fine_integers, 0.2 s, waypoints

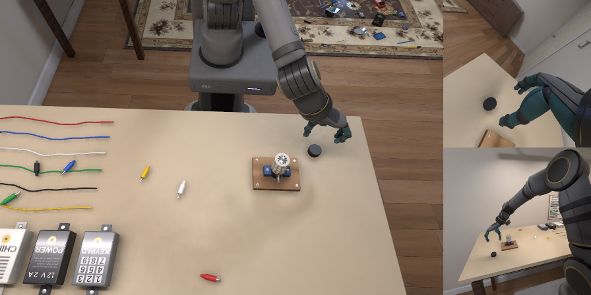R 429 257 108, 1 0 -100, 12 99 0, 60, tips 12 3 105, 20 76 106, 6 75 106. Base. Camera 786 17 677, -48 0 -88, -4 100 2
42870,25695,10821,1850,31302,18,6006,1221,291,10496,1987,7581,10556,576,7535,10567,0,0,0

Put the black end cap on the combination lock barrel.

42368,26445,9075,-1159,31334,14,6075,1228,302,10499,1986,7601,10554,574,7555,10569,7,10,0
